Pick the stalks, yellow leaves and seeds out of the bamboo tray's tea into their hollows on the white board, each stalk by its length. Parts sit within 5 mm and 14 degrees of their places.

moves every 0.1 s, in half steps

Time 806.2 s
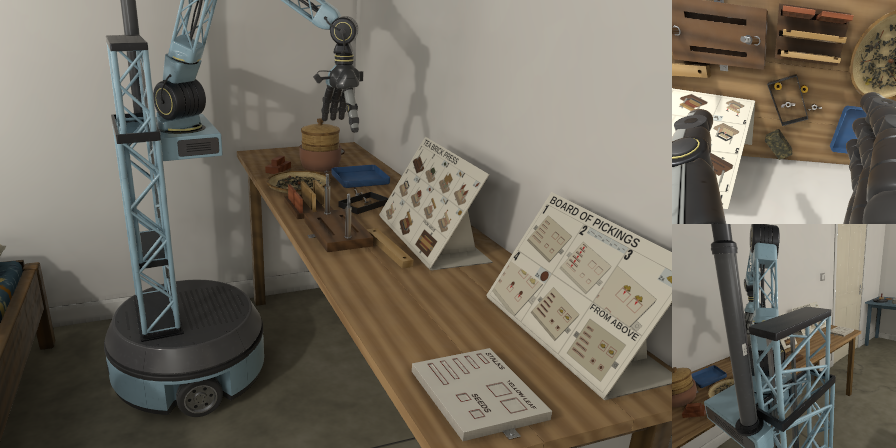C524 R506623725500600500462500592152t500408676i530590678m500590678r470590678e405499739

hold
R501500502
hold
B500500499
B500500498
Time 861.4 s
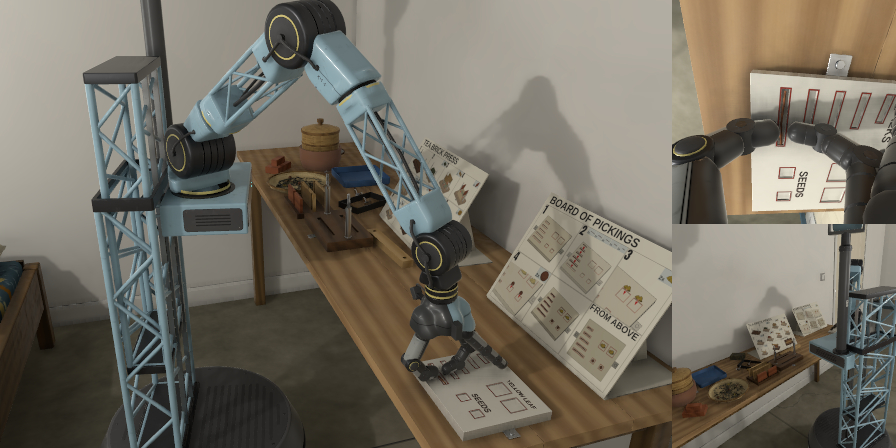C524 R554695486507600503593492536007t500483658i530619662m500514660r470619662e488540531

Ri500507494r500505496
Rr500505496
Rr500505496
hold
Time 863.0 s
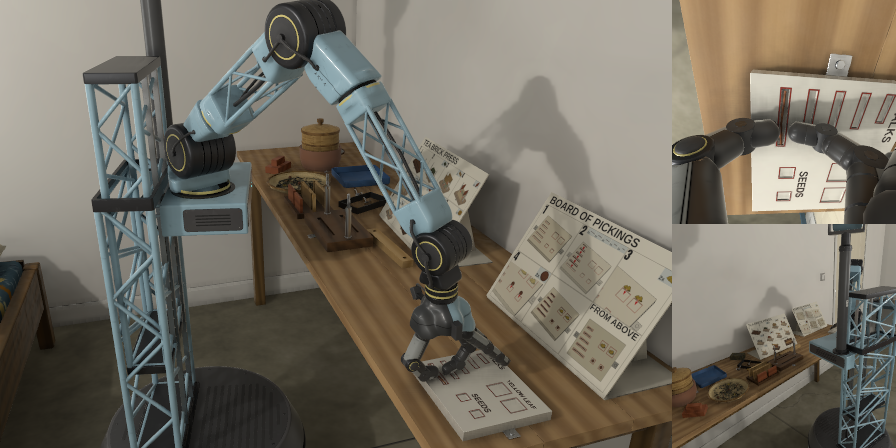C524 R554695486507600503593492536008t500483658i530624657m500514661r470624657e488540531

hold
hold
hold
hold
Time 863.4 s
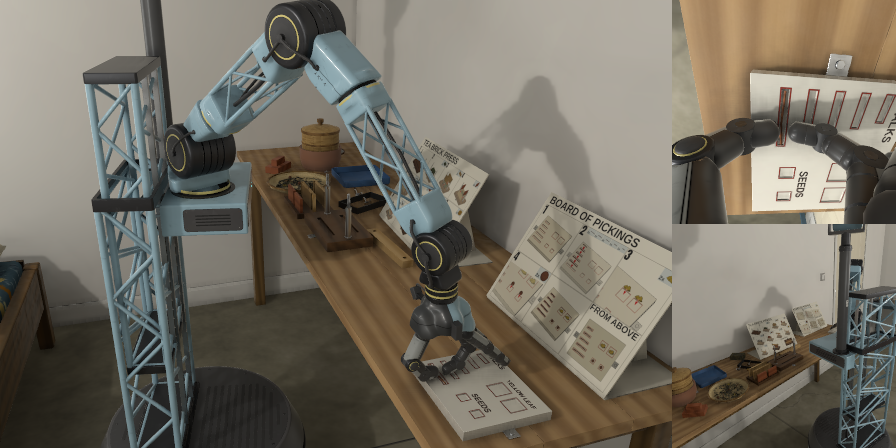C524 R554695486507600503593492536008t500483658i530624657m500514661r470624657e488540531

hold
hold
hold
R499478504
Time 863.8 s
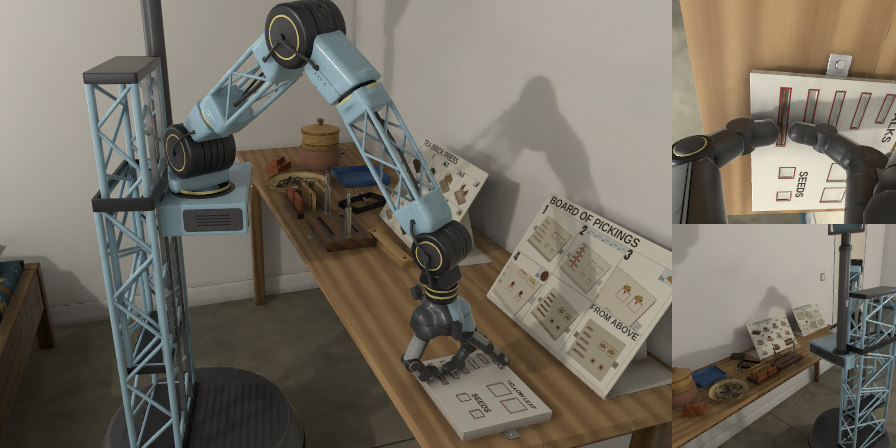C524 R554695486507600503593492536008t500483658i530624657m500514661r470624657e488540531

R499456511
R494442537500504500500
R488448568500506500500
R486452597500510500500
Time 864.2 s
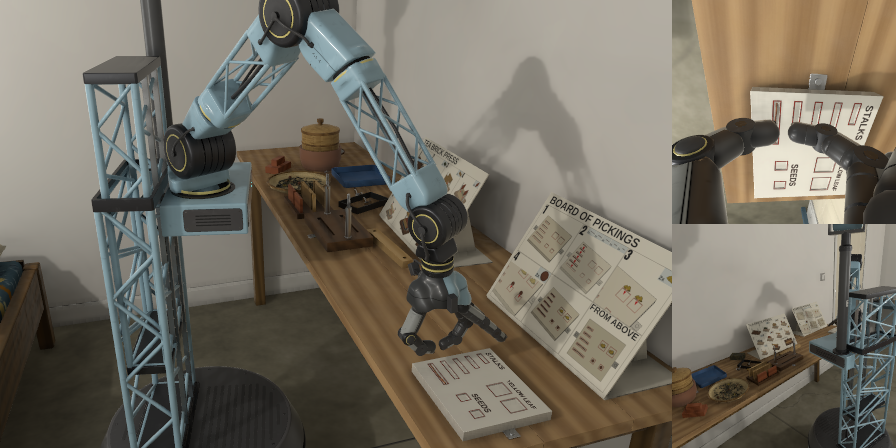C524 R552684496508600503594492533008t500483658i530624657m500514661r470624657e485531537

R480456616501512502500
R479462628501514502500
R478466631501516502500
R477468633501518502500
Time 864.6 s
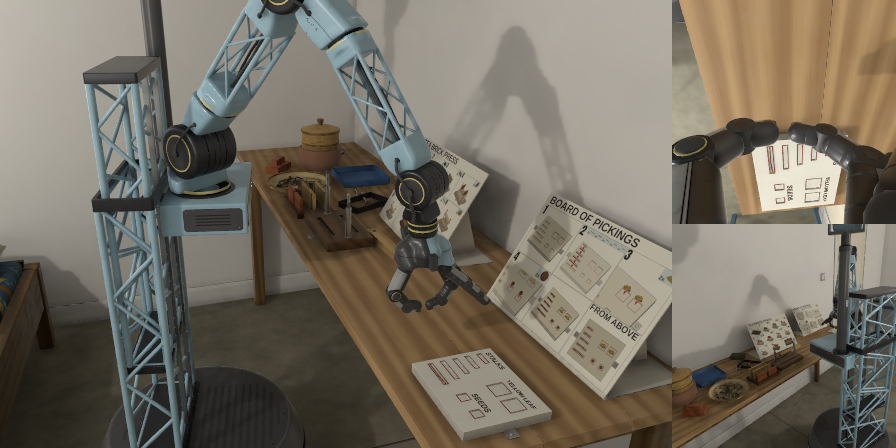C524 R548676522508600502597492522008t500483658i530624657m500514661r470624657e482518554

R475468634501518502500
R475470636501518502500
R475470636501518502500
R475470634501520502500
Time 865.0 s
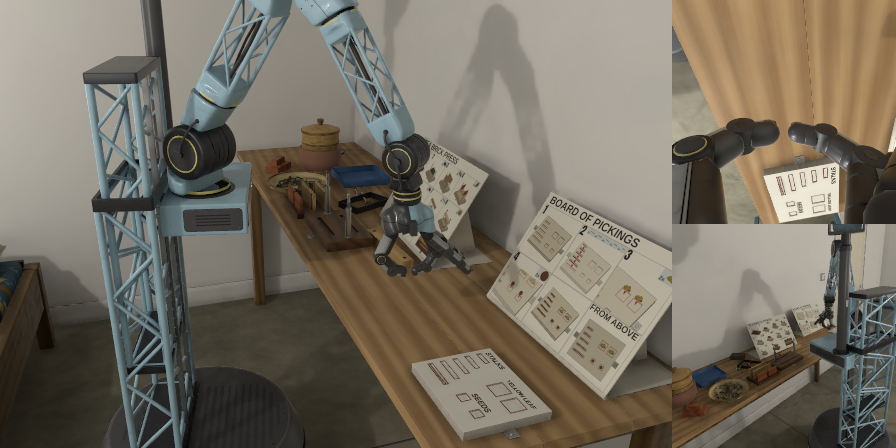C524 R543670550508600500599492509008t500483658i530624657m500514661r470624657e477508574

R472468632501522502500
R469470629501522502500
R469470627501522502500e459470568
R470472623503522503500
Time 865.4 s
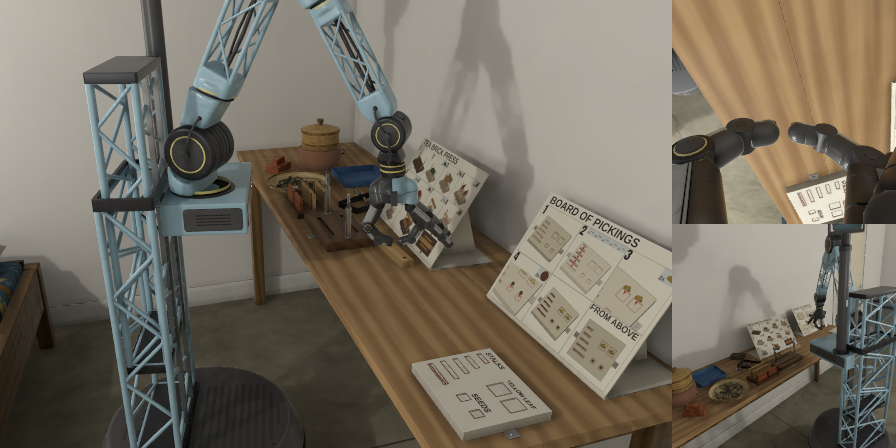C524 R537664576508600499599492493008t500483658i530624657m500514661r470624657e469501591

R471472620503520503500
R471474618501522502500
R472472616500522500500
R469472614501522502500
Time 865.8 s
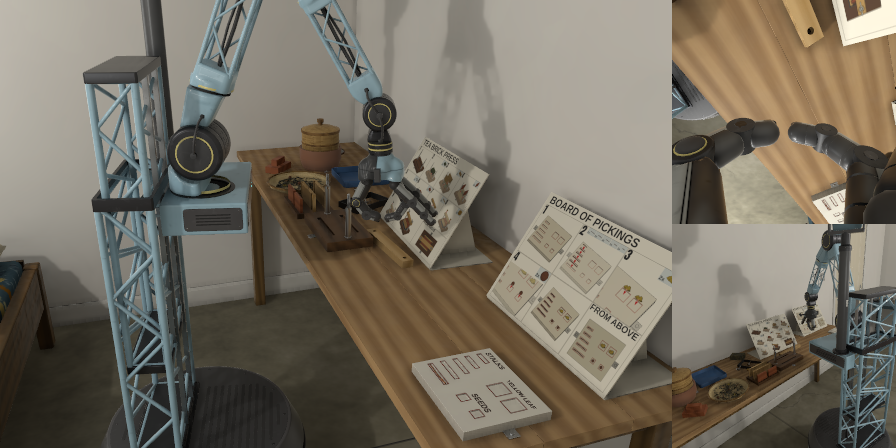C524 R531658601507600498597493477008t500483658i530624657m500514661r470624657e460496603

R470472616501522502500
R469474621501524502500
R466474626502524501500
R467476627502526501500
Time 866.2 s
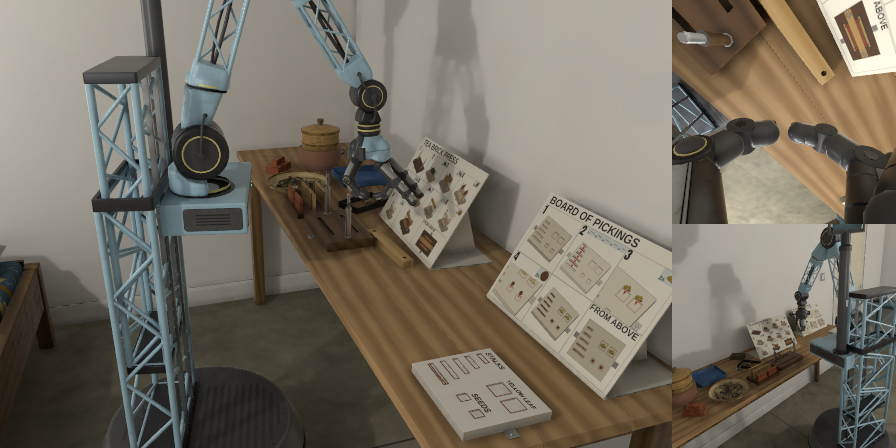C524 R525653626506600498592493460008t500483658i530624657m500514661r470624657e451494611

R465478630502526501500
R462482633501528502500
R460486632501528502500
R460490632502526499500
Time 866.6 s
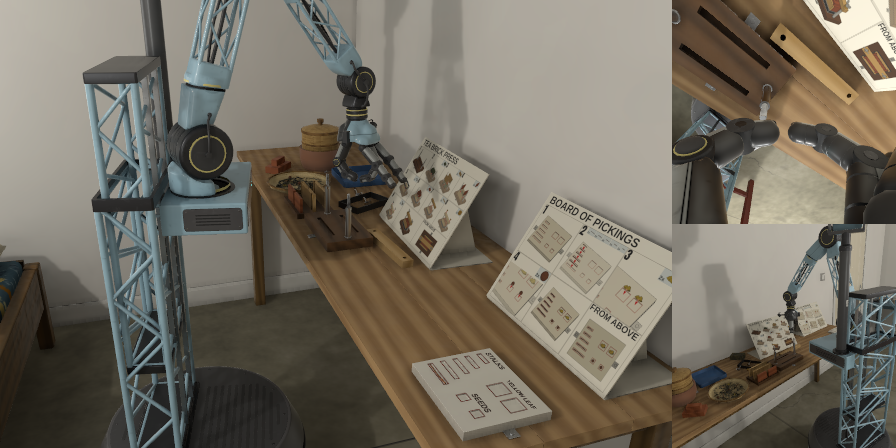C524 R517649653505600496582494443008t500483658i530624657m500514661r470624657e447493619

R458494632502526499500
R453496631502526501500
R453498631502528501500
R453498629502526501500
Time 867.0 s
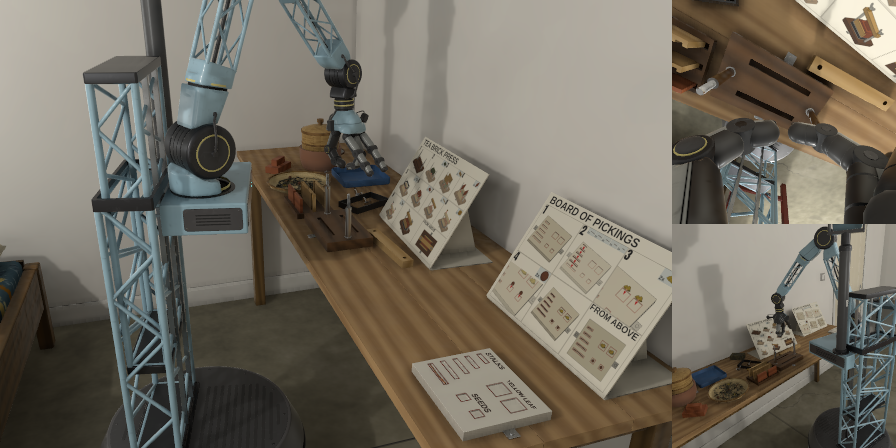C524 R508648680504600496569494428008t500483658i530624657m500514661r470624657e447495628

R451498630502526501500
R451498630502526501500
R450500628502526501500
R450502628502524499500
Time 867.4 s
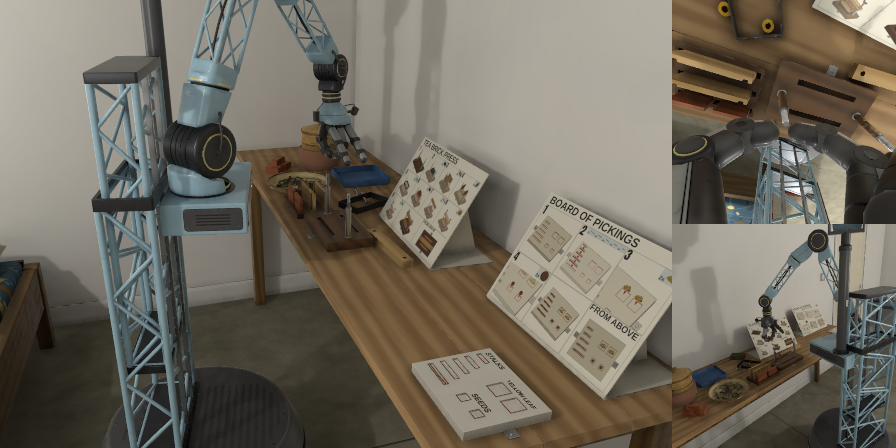C524 R498648707503600495554494416008t500483658i530624657m500514661r470624657e447499641

R448508627502524499500
R448514627502524501500
R447520625502524501500
R447526625502522499500
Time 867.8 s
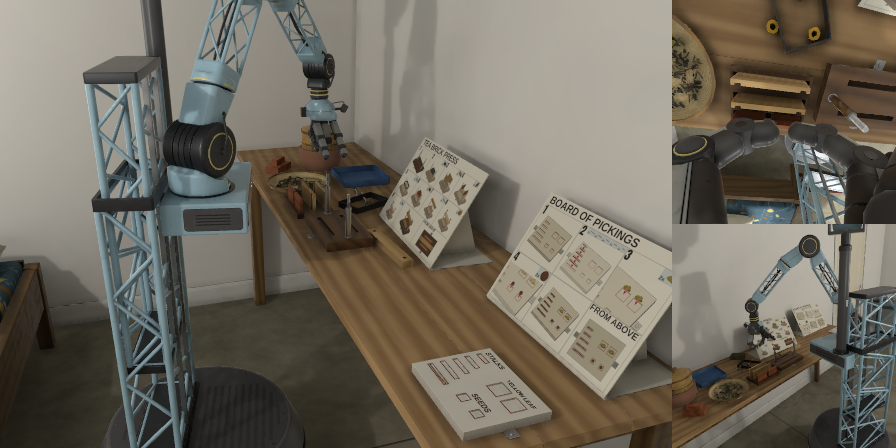C524 R487651733502600495539495408008t500483658i530624657m500514661r470624657e447505657

R445532623502522499500
R444538621502520501500
R445544617502520501500e494556585
R445548617502518499500e491562586
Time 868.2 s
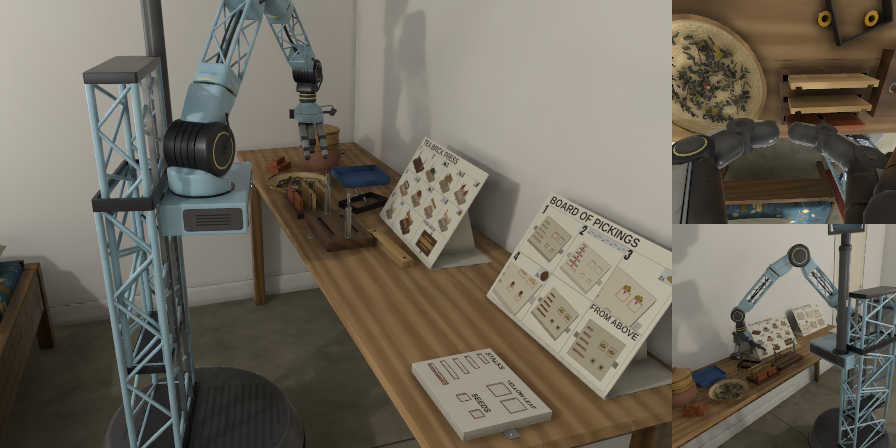C524 R476659759501600495524495403008t500483658i530624657m500514661r470624657e445516676

R445550617502518499500
R447554614502518499500
R449556608504516499500
R451558601504514499500
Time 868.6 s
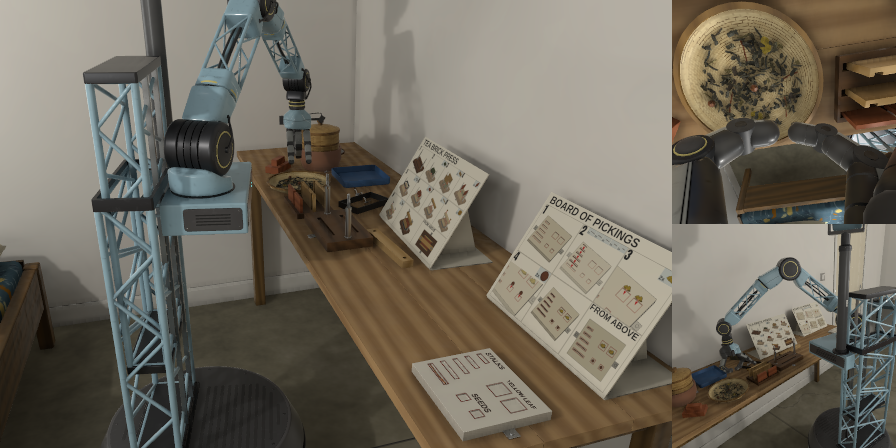C524 R465670782501600495512495401008t500483658i530624657m500514661r470624657e441531694

R458558588504512499500
R465556574502510501500e461570561
R471550560502508501500e456562552
R476544548504506499500e465552539
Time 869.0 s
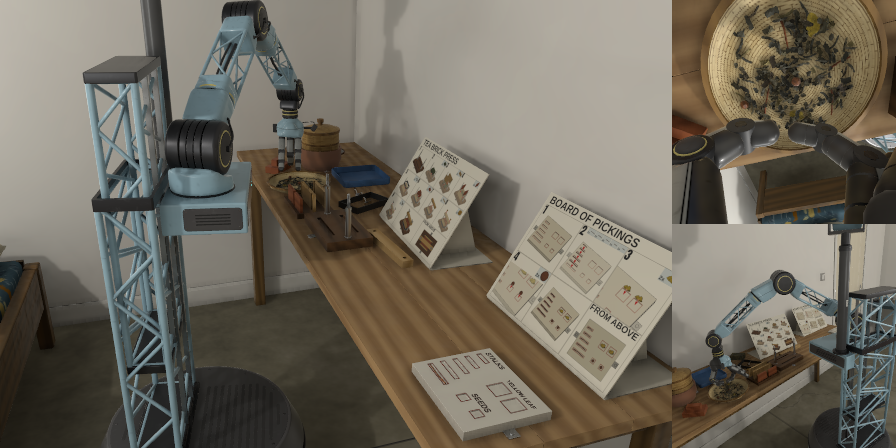C524 R457681797500600495505495400008t500483658i530624657m500514661r470624657e433546707

R484538533e475540528
R493528519502502499500e477530521
R494514510e482514511
hold
